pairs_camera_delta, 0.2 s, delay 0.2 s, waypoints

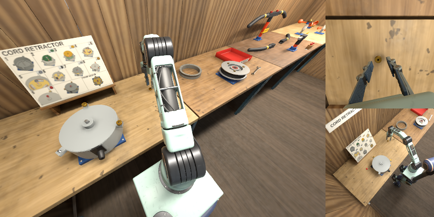R -101 -194 878, 1 63 77, 73 52 -43, 49. Base. Camera 1461, 0 -64 -77

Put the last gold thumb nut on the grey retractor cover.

position x=-3 y=+4 z=+13 | base forward=+0 left=+0 turn_left=+0.0
